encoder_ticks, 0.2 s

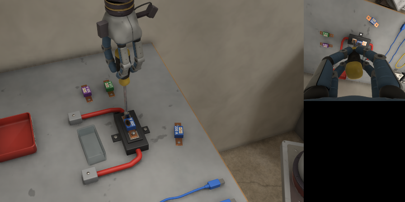R joints 2 17 89 0 73 -141, 847 -21 213, 1 1 -100, -75 66 0, 7, tips 19 -11 147, 18 11 147, -18 12 147, -18 -13 147. Torso joints 307. Base. Camera 643 572 715, 16 -69 -70, -97 -23 0
2075,2242,3064,2052,2883,444,7,19,-11,147,18,11,147,-18,12,147,-18,-13,147,307,0,0,2048

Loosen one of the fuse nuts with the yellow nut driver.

2075,2241,3064,2051,2883,430,0,18,-4,144,18,1,142,-18,-1,142,-18,1,141,307,0,0,2048
